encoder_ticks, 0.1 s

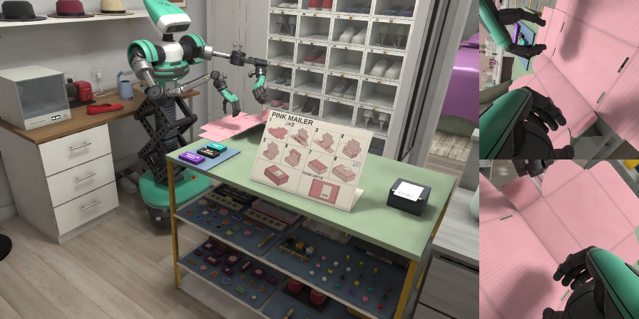R joints 58 19 -42 88 37 -87 21, 587 -65 939, -11 -4 -99, 93 34 -12, 40, tips 15 19 124, 21 74 125, 4 75 125, -12 75 121, -27 77 109. L joints 83 38 -71 74 89 -59 -76, 661 151 975, 55 14 -83, 5 98 19, 28, tips 15 -24 124, 21 -67 125, 4 -68 126, -12 -69 121, -28 -71 109. Torso joints 262. Base. Camera 1798 -1555 1594, -55 71 -44, 79 62 3
2706,2267,1571,3044,2469,1062,2284,40,15,19,124,21,74,125,4,75,125,-12,75,121,-27,77,109,2988,2484,1236,2891,3059,1374,1183,28,15,-24,124,21,-67,125,4,-68,126,-12,-69,121,-28,-71,109,262,0,0,2048

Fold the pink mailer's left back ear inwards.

2706,2268,1572,3044,2469,1063,2283,40,15,19,124,21,75,125,4,75,125,-12,75,121,-27,77,110,2988,2484,1236,2891,3059,1374,1183,28,15,-25,124,21,-68,125,4,-68,125,-12,-68,121,-27,-71,109,262,0,0,2048
